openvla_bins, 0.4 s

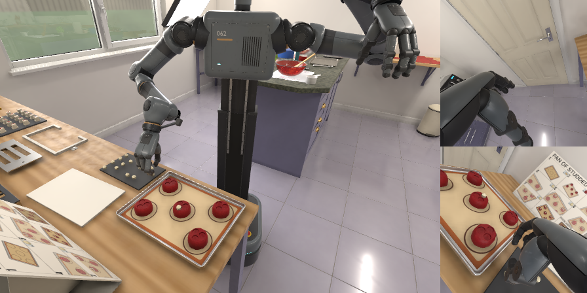R -241 84 833, 0 85 53, -26 51 -82, 14, tips 17 25 107, 26 68 109, 6 44 75, -13 40 66. L 384 -201 575, -4 85 53, -11 -53 84, 96, tips 17 13 122, 29 -106 123, 6 -107 125, -18 -107 121. Base. Camera 572, 2 -85 -53

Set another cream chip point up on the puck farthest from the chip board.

114 136 155 127 134 133 39 128 128 128 128 128 128 128 128 128 128 128 128 128 128 128 128 128 128 255 128 128 128 128 128 128 128 128 128 128 128 128 128 128 128
